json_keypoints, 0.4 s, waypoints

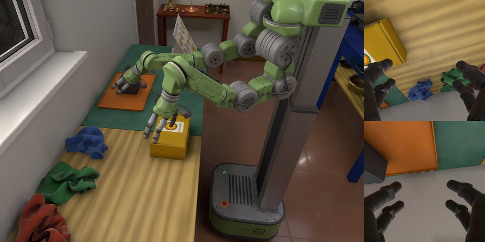R 769 -30 144, 72 -14 -68, 19 98 -1, 72, tips 18 -44 146, 18 44 147, -18 44 146, -18 -44 146. L 470 400 240, 26 0 -97, 33 94 9, 101, tips 18 58 146, 18 -58 146, -18 -58 146, -18 58 146. Base. Camera 308 1138 877, 9 -78 -62, -99 -13 2
{"right": {"points": [682.9, -13.3, 225.5, 760.4, -75.1, 143.8, 777.4, 14.9, 143.2], "thumb": [18.0, -43.6, 146.2], "index": [18.4, 44.0, 146.7], "middle": [-18.4, 44.1, 146.2], "ring": [-18.4, -43.7, 146.5]}, "left": {"points": [439.1, 400.4, 355.7, 490.1, 457.0, 245.1, 450.1, 343.8, 234.4], "thumb": [18.1, 58.1, 146.4], "index": [18.4, -58.5, 146.5], "middle": [-18.4, -58.0, 146.4], "ring": [-18.4, 57.9, 146.5]}, "base": [0.0, 0.0, 0.000]}

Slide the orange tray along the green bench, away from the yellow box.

{"right": {"points": [687.0, -14.6, 149.2, 764.4, -76.2, 67.3, 781.4, 13.7, 66.8], "index": [18.4, 43.5, 146.3], "middle": [-18.4, 43.7, 145.8], "ring": [-18.4, -43.7, 146.4]}, "left": {"points": [441.3, 399.3, 286.4, 492.1, 456.3, 175.8, 451.9, 342.7, 165.0], "thumb": [18.2, 58.3, 146.4], "index": [18.4, -59.3, 146.0], "middle": [-18.4, -57.7, 146.4], "ring": [-18.4, 58.4, 146.4]}, "base": [0.0, 0.0, -0.001]}
